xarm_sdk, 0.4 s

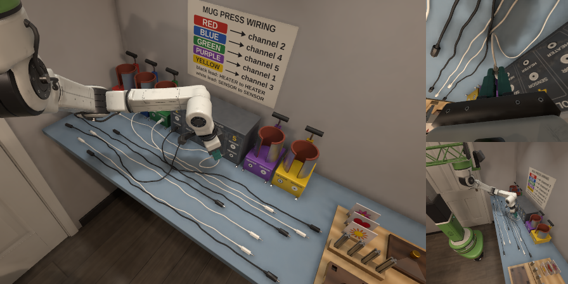R 769 -159 96, 30 -18 -94, 59 81 4, 11. Base. Camera 228 -443 736, 63 36 -69, 55 -83 8
arm.set_servo_cartesian([768.9, -159.0, 96.1, 177.7, 20.4, 143.0])
arm.set_gripper_position(99)
base.move(0.0, 0.0, 0.0)

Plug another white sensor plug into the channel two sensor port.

arm.set_servo_cartesian([775.1, -46.4, 108.5, 179.1, 20.1, 169.2])
arm.set_gripper_position(0)
base.move(0.0, 0.1, 0.0)
